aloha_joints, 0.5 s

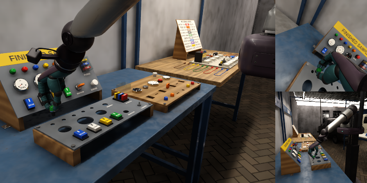R joints -66 75 -47 78 55 17 9, 592 343 76, 0 0 -100, 100 0 0, 9, tips 15 33 124, 24 59 125, 6 57 125, -10 43 56, -22 42 51. Torso joints 866. Base. Camera 58 682 335, 53 -78 -33, -82 -57 4
[-1.153, 1.318, -0.817, 1.364, 0.960, 0.290, 0.158, 0.10, 0.015, 0.033, 0.124, 0.024, 0.059, 0.125, 0.006, 0.057, 0.125, -0.010, 0.043, 0.056, -0.022, 0.042, 0.051, 0.866, 0.000, 0.000, 0.000]

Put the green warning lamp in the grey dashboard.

[-1.155, 1.355, -0.819, 1.333, 0.961, 0.287, 0.186, 0.00, 0.016, 0.043, 0.121, 0.023, 0.054, 0.124, 0.006, 0.052, 0.123, -0.011, 0.043, 0.056, -0.022, 0.042, 0.051, 0.866, 0.000, 0.000, 0.000]
